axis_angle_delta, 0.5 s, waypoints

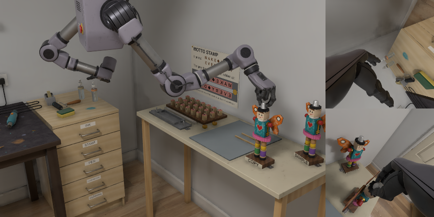R 588 -402 1079, 1 1 -100, 48 -88 0, 15, tips 14 31 124, 21 59 125, 5 62 125, -12 43 56, -28 40 50. L 23 484 1012, -69 59 -42, -71 -66 24, 96, tips 15 12 123, 26 -105 124, 5 -106 125, -16 -106 122, -40 -102 103. Base. Camera -281 -1641 1643, 30 88 -37, 94 -33 -3

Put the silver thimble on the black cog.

right position: 0.0 0.0 -0.1; rotation: 0.00 0.01 -1.00 58.9; gripper: 0.0; thumb: 0.3 1.4 -0.4; index: -0.1 -0.7 -0.3; middle: 0.0 -0.6 -0.2; ring: 0.0 0.0 0.0; little: 0.0 0.0 0.0
left position: 0.0 0.0 0.0; rotation: -0.87 0.15 0.46 0.1
base: 0.0 0.0 0.0
